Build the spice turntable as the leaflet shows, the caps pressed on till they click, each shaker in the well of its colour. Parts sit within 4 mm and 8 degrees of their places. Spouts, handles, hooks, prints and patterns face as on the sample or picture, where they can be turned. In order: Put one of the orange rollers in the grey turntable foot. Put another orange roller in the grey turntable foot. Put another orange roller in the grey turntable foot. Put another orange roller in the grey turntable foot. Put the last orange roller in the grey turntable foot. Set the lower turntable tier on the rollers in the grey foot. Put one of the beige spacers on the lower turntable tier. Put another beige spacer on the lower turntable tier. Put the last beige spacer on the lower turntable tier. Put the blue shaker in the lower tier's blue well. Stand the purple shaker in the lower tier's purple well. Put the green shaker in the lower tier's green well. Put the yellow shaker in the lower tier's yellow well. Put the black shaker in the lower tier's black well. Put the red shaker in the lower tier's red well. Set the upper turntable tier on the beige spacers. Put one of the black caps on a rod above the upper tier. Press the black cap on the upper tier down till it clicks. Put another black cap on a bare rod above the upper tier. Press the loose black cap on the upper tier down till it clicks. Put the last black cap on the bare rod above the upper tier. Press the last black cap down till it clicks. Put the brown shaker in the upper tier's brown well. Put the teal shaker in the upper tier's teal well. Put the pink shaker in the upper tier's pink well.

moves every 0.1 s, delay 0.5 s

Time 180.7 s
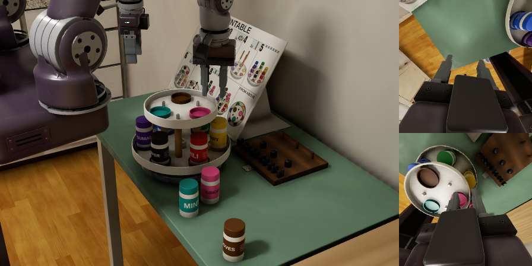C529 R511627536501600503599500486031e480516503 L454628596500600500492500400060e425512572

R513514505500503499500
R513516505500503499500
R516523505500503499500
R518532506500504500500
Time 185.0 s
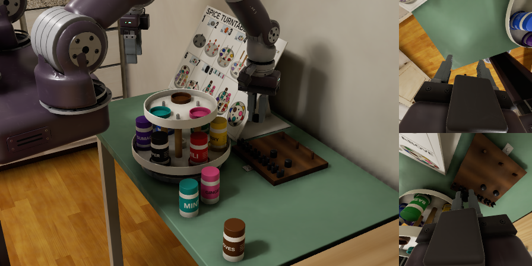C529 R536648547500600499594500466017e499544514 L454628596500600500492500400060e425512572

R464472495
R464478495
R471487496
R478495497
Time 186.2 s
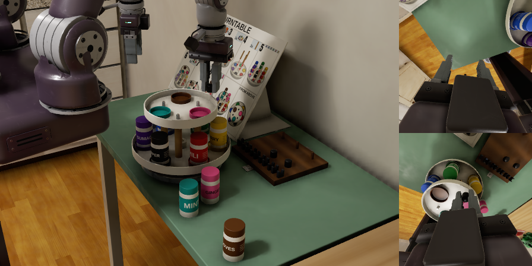C529 R506628544501600499594499466017e478518509 L455629597500600500492500400060e425512572

R476502497501500500500
R473503496
R480505497
R490506498
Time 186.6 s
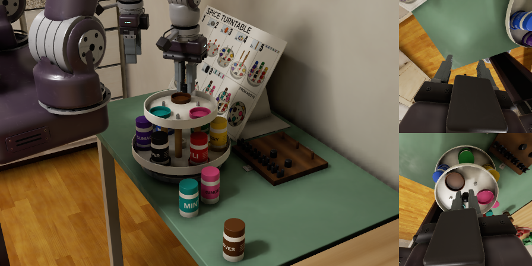C529 R491627542501600499594499466017e470514508 L454628596500600500492500400060e425512572

R497506499
hold
R500501499
hold
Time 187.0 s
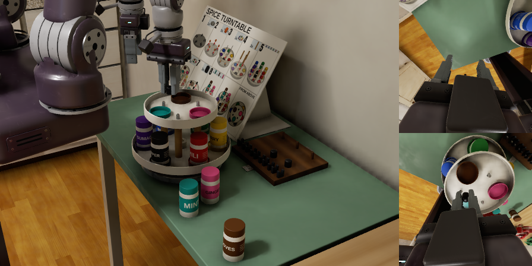C529 R481628541501600500594499466017e464513507 L454628597500600500492500400060e425512572

hold
R499499499
hold
R499503499501500500500
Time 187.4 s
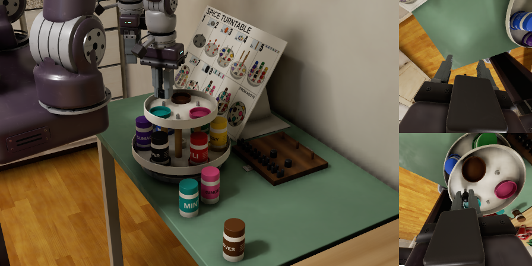C529 R479631541500600500594500466017e464514509 L454629597500600500492500400060e425512572

R499506498503500499500
R499508498
R499508499
R499508499
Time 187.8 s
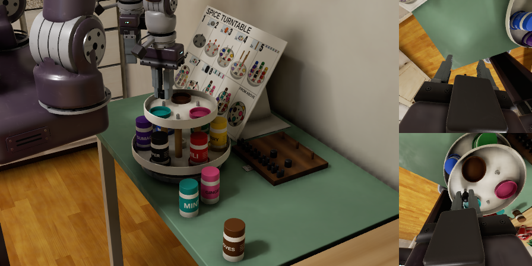C529 R479631541501600500594500466017e464514509 L454628596500600500492500400060e425512572

R499509499
R499511499
R499513499
hold
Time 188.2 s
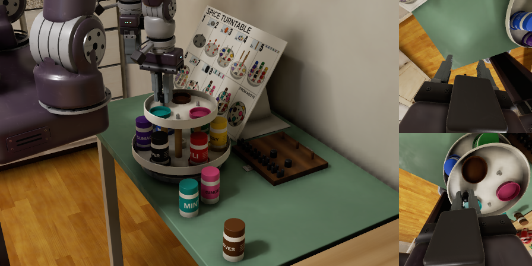C529 R478634541501600503594500466017e464515509 L454628596500600500492500400060e425512572

R500506500
hold
hold
hold
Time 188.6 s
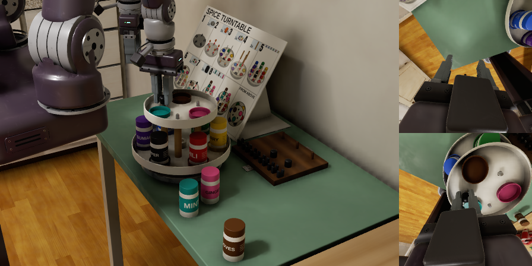C529 R478635541502600503594500466017e465516510 L454628596500600500492500400060e425512572

R500502500
R500500500
hold
hold
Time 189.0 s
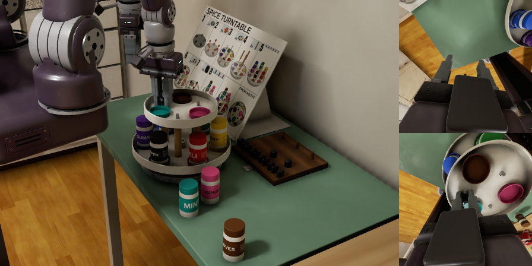C529 R478636541502600503594499466016e465517511 L454628596500600500492500400060e425512572

hold
hold
R500500500500500500509
hold
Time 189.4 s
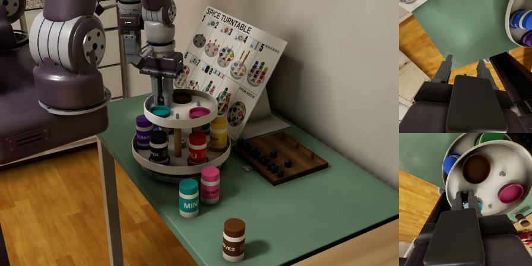C529 R478636541501600503594500466016e465517511 L454629597500600500492500400060e425512572

R500500501
R501500502501500500509
R501500503
R501500504
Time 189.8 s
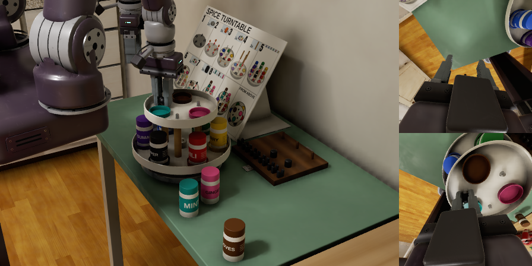C529 R478636541501600503594500466016e465517511 L454628596500600500492500400060e425512572

R501499504
R502499504
R501500503
R500500501500500500509
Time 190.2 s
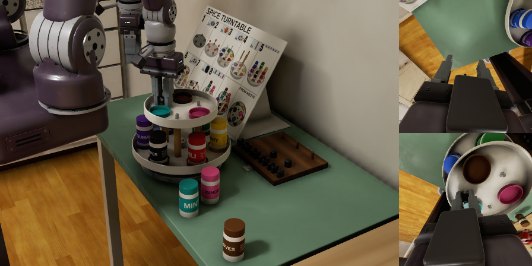C529 R479636541501600503594500466017e465517511 L454628596500600500492500400060e425512572

hold
hold
hold
hold
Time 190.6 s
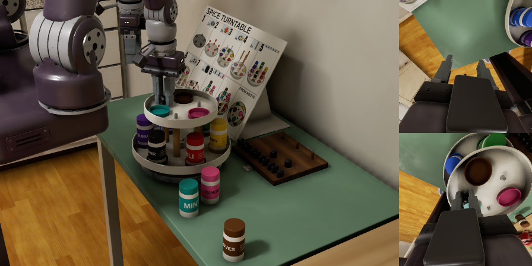C529 R479636542501600503594500466018e465517512 L454628596500600500492500400060e425512572

R500500500498500501500
R500500500494500502500
R500500500492500503500
R500499500491500503500
R500499500490500504500
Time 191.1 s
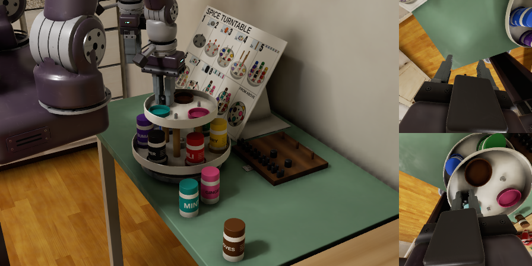C529 R479636543501600503594500466018e465517512 L454628596500600500492500400060e425512572

R500499500490500504500
R500499499491500503500
R500499499493500502500
R499500500496500501500
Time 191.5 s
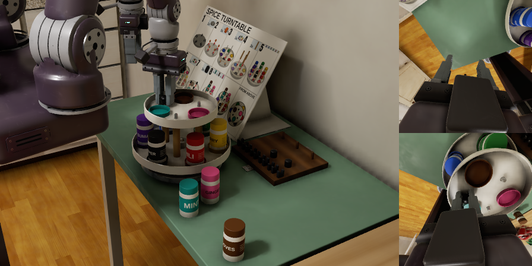C529 R479636543498600495594500466018e466519514 L454628597500600500492500400060e425512572

hold
R500499499
hold
hold
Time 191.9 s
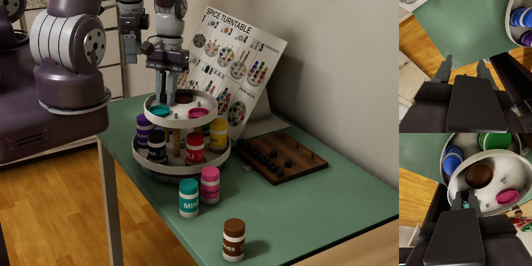C529 R479636543493598480594500466018e468523519 L454628597500600500492500400060e425512572

R499501499
R499502499500500500510
R500501499500500500509
R500499499
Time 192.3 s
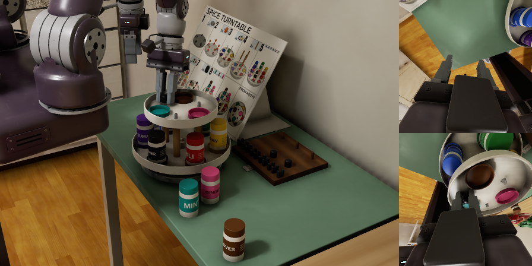C529 R479636543492597477594500466018e468524520 L454628596500600500492500400060e425512572

R499493498
R499488498502500500500
R499487498508500497500
R499490497513500495500
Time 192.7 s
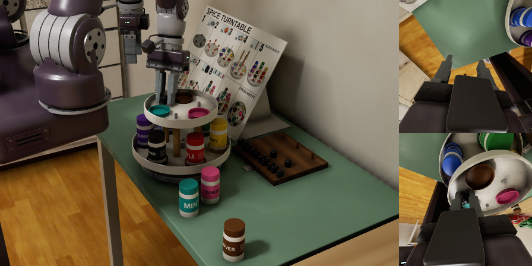C529 R479636543492597477594500466028e468524520 L454628597500600500492500400060e425512572

R499491497514500495500
R500493497512500496500
R500495498508500497500
R500497499504500498500
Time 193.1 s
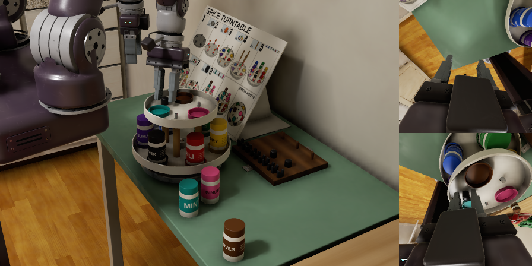C529 R479634543492597478594500465026e468522519 L454629597500600500492500400060e425512572

hold
hold
hold
R499499498500500500474
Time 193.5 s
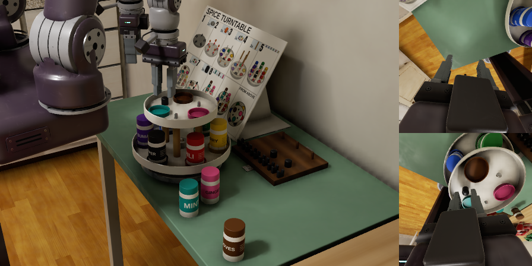C529 R479630542499600497594500466026e465515510 L454628596500600500492500400060e425512572

hold
hold
hold
R500501499
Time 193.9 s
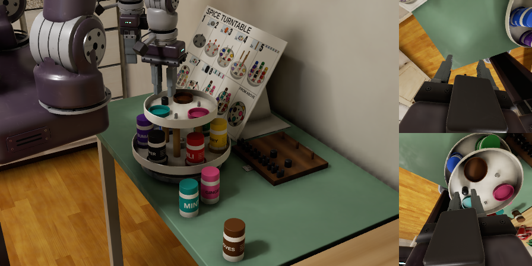C529 R479630542500600500594500466026e464514509 L454628597500600500492500400060e425512572

R500504499
R499507499
R499507499
R500507499
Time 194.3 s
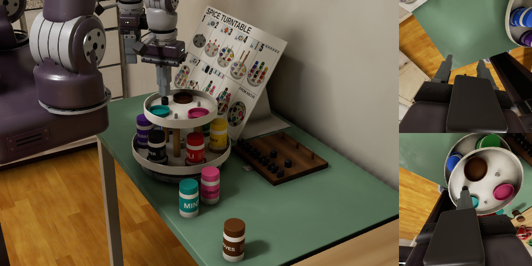C529 R479630542500600500594500466000e464513509 L454628596500600500492500400060e425512572

R500508499
R499509499
hold
hold
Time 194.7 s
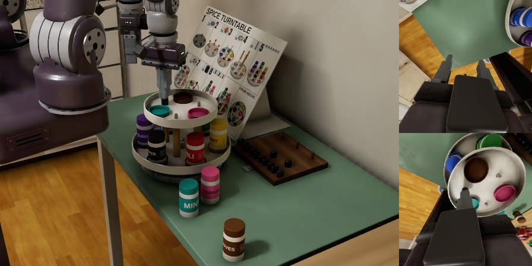C529 R479632542500600500594500466000e464515510 L454628597500600500492500400060e425512572

hold
R500500499
R500493499500500501531
R503488499
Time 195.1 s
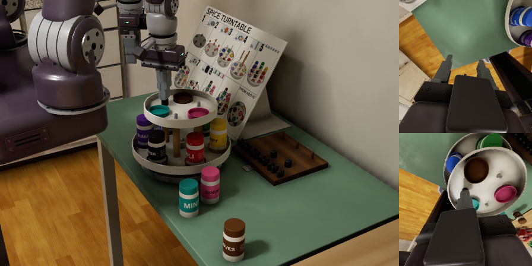C529 R479632542501600501594500466000e465515510 L454628596500600500492500400060e425512572

R507486498
R518488496500499499500
R531491496500497499500
R541496495500497500500
R548499495500497500500
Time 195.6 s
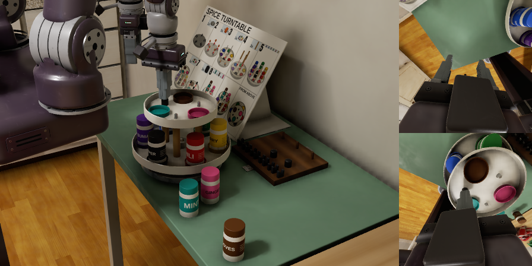C529 R479631542500600500594500466012e464515510 L454629597500600500492500400060e425512572

R550502495499497500500
R550504494499497499500
R550508494500497499500
R549512494500497499500
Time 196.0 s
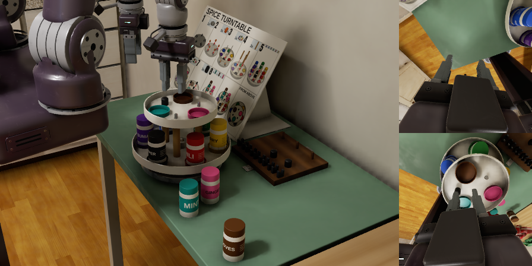C529 R487627541500600500595500467031e467513506 L454628596500600500492500400060e425512572

R547518495500497499500
R544524495499497499500
R541530496500497499500
R537534496500497499500
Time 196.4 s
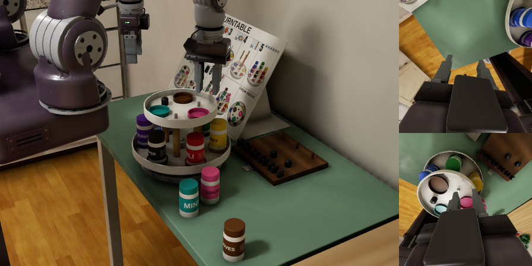C529 R508627540499600500596501472031e479517506 L454628597500600500492500400060e425512572

R532537496500497498500
R528538497500497498500
R523533498
R517527498501498499500
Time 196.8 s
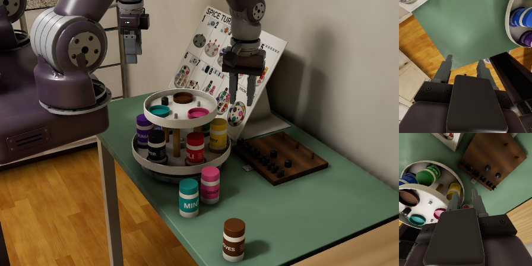C529 R529635538499600499597501476031e493528507 L454628596500600500492500400060e425512572

R510518498
R504511499500499499500
R501506500
R499503501
